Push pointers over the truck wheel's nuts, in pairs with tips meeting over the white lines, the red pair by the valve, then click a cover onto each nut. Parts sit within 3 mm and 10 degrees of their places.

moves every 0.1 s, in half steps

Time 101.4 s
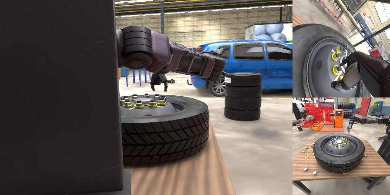C510 R515539527506599511414500550033t513508604i513571605m505537562r492533556l482533550e555511453

R490506452482486510500e516484484
R492510464484488508500e512486486
R494514472488492506500e508490492
R496516482492494504500e506494492
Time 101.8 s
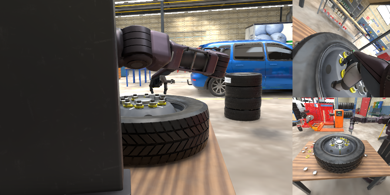C510 R513542520500600502410500544033t513508604i513571605m505537562r492533556l482533550e557508451

R498516490e502504496
R498512496e500506498
Re500502500
hold
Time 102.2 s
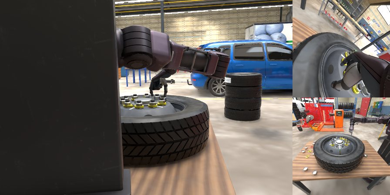C510 R513544519500600500410500543033t513508604i513571605m505537562r492533556l482533550e557509450

hold
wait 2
B497498503
B493495507
B487491513
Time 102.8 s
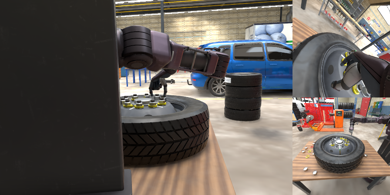C510 R513544519500600500409500542033t513508604i513571605m505537562r492533556l482533550e558509450

B481487518
B476483523
R500498496 B471479528
B466476533
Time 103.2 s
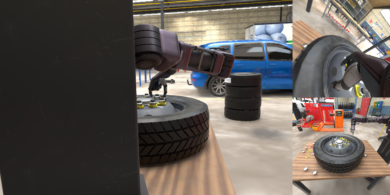C510 R512544514500600500407500537033t513508604i513571605m505537562r492533556l482533550e561509447

B462472537
B458469541
B454465546
B450463550
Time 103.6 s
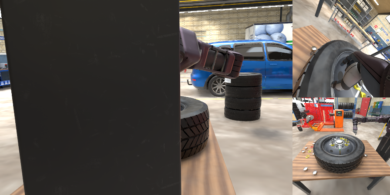C510 R511544504500600500403500525033t513508604i513571605m505537562r492533556l482533550e568509444

B448461552
B445458554
B443456557
B441455558
